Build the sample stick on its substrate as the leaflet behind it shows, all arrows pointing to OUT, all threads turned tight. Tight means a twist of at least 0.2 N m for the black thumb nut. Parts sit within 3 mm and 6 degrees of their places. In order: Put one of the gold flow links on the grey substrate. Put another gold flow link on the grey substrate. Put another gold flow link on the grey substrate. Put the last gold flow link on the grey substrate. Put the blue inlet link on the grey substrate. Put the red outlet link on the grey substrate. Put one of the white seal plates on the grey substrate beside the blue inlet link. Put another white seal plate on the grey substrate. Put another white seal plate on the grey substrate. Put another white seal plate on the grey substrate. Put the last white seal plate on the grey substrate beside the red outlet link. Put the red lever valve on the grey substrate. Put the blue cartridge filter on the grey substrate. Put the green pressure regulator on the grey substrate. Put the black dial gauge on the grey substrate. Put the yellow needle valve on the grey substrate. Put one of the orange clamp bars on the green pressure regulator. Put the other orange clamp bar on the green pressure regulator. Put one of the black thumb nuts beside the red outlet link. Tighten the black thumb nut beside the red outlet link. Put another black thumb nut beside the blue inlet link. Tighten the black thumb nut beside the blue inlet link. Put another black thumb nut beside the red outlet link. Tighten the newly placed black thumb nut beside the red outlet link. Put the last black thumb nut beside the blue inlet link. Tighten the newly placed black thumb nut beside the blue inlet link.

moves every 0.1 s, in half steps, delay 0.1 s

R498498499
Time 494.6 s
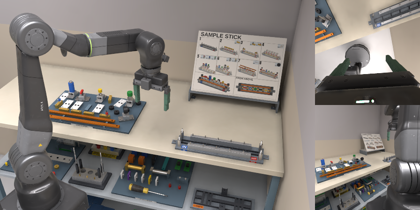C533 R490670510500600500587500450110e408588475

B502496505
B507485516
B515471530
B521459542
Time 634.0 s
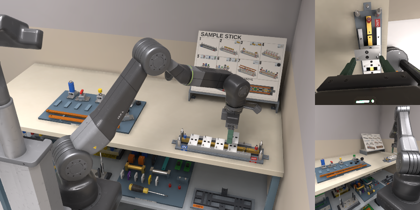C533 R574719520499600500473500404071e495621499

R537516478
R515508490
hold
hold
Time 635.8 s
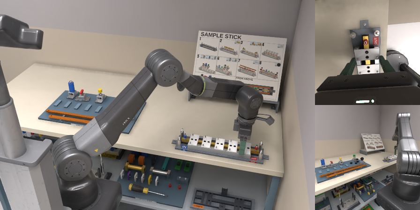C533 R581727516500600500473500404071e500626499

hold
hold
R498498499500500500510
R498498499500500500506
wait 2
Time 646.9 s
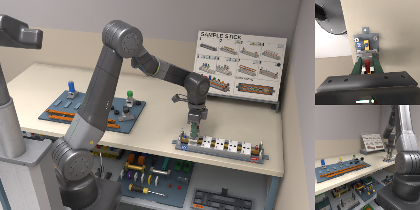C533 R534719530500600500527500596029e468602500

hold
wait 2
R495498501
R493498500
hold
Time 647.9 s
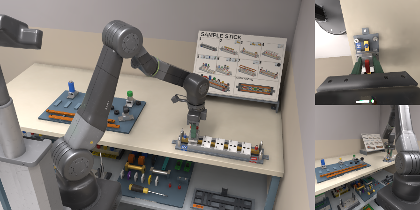C533 R533721530500600500528500596029e468602501

R498512499
R498508499
R498504499
hold
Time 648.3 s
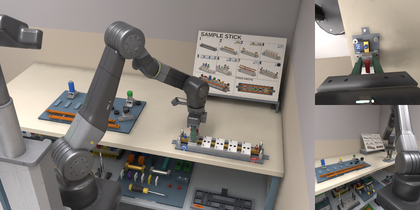C533 R533723530500600500528500596029e470603502

hold
R497498498
hold
hold
hold
R498498499500500500510
R498498499500500500507
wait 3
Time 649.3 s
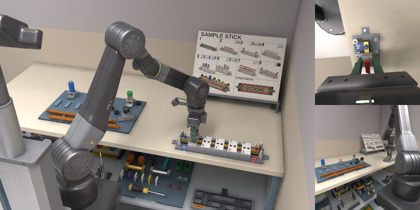C533 R533724530500600500528500596029e470603502

hold
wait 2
R497482501
R496462500
R492442502
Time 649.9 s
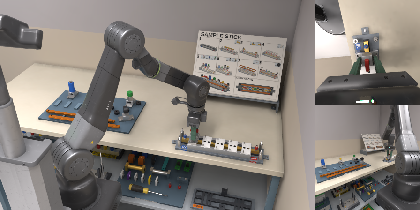C533 R533721530500600500528500596036e469603502

R484432507500500500504
R460434525
R432442543
R412458557
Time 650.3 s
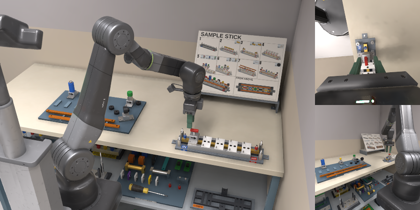C533 R525706536500600500528500596040e457596497

R401472564
R396484568
R393492569
R393498569
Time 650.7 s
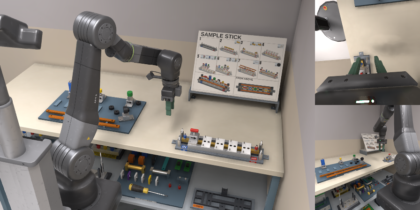C533 R506702549501600500528500596040e448593498

R393500569
R393502569
R393502569
R395502570
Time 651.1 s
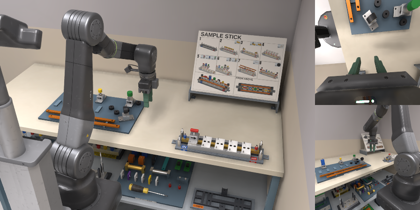C533 R479702566501600499528500596040e436593502

R395502570
R395502570
R395502570
R395504570
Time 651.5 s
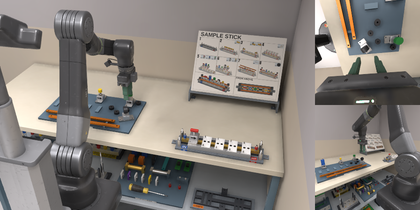C533 R456703582501600499528500596040e428595509

R396504568
R396502568
R396500568
R395502570
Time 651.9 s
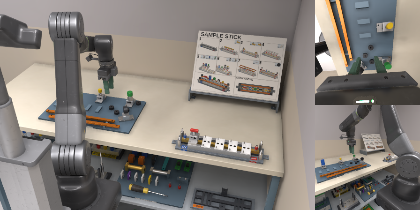C533 R433703598501600499528500596040e420599519

R396502568
R396502568
R396502568
R396504568
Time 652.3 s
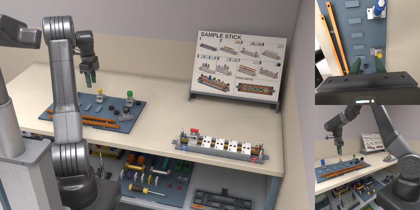C533 R413704612501600499528500596040e412605527

R400504566
R407506561
R420506552
R442508538
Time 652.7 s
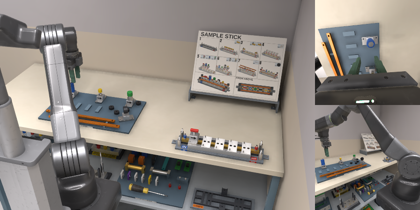C533 R389706628501600499528500596040e399619540

R463508522
R485504510
hold
R501498498
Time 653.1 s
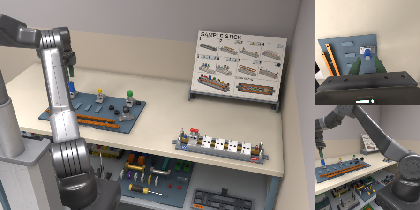C533 R384707631500600500528500596040e396623543

hold
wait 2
R505498496
hold
R505496496
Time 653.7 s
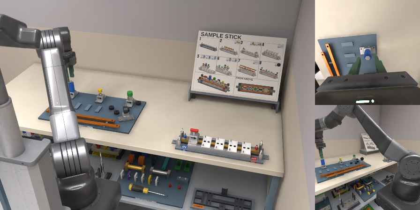C533 R384707631500600500528500596040e396622543

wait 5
R501498498
hold
hold
R501508498
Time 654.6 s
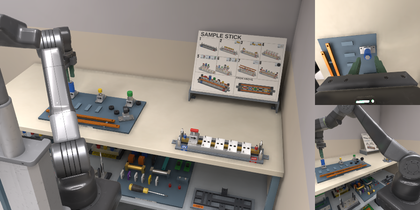C533 R384707631500600500528500596040e396622543

R501522498
R501538498
R501550498
R501556498
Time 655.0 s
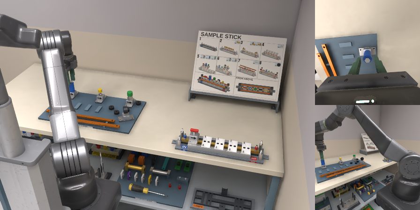C533 R384714631500600500528500596040e396624544

R502556497
R502548497
R502538497
R501526498
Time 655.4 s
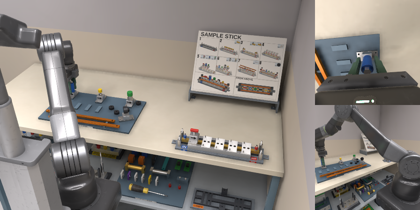C533 R384726631500600500528500596040e395628547

R501516498
R501508498
R502504497
hold
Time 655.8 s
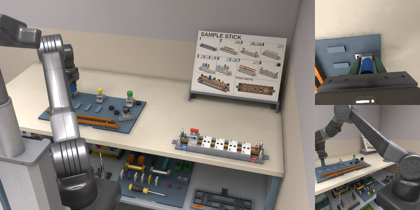C533 R384729631500600500528500596040e394630549

hold
R501496498500500500478
hold
hold
hold
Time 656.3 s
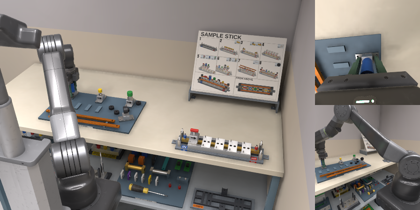C533 R384729631500600500528500596040e394630549

hold
hold
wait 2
R501480498
R502458497
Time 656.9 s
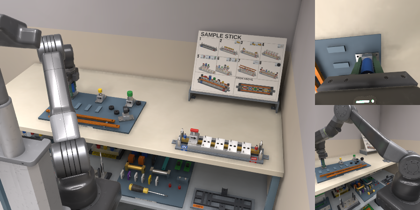C533 R384728631500600499528500596030e395629548

R514436488502500501500
R535422477
R565426457
R589442441
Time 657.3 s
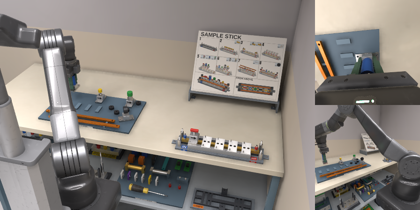C533 R392714626500600500528500596030e400619541

R604458432
R609470428
R610480429
R610484429
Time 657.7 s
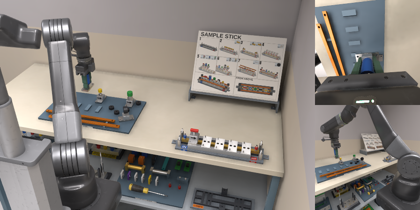C533 R415707611500600501528500596030e412606529

R611486427
R611488427
R611490427
R611490427
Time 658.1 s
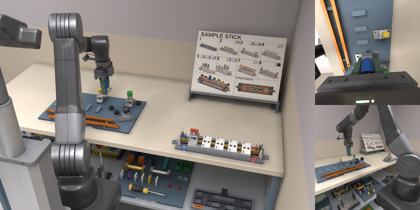C533 R440705595500600500528500596030e423598518

R611490427
R610488429
R610488429
R611490427
